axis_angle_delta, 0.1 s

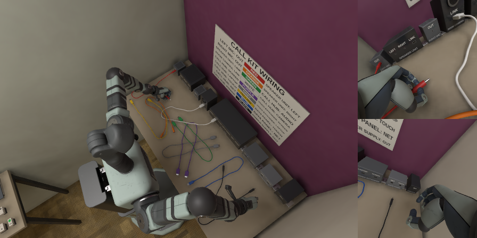R 484 -298 207, 8 20 -98, 94 -34 1, 11, tips 14 23 90, 15 56 91, 6 37 62, -8 34 55. L 375 507 -4, 12 -28 -95, -93 -37 -1, 2, tips 16 -28 89, 16 -47 90, 5 -37 54, -9 -35 49. Base. Camera 238 -322 1411, 9 41 -91, 91 -39 -9

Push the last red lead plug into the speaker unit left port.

right position: 0.0 0.1 0.0; gripper: 1.1; thumb: 0.0 0.0 0.0; index: 0.0 0.0 0.0; middle: 0.0 0.0 0.0; ring: 0.0 0.0 0.0
left position: -0.1 0.0 0.2; rotation: -0.50 0.86 -0.10 0.2; gripper: 0.2; thumb: 0.0 0.0 0.0; index: 0.0 -0.1 0.0; middle: 0.0 0.0 0.1; ring: 0.0 0.1 0.1
base: 0.0 0.0 0.0
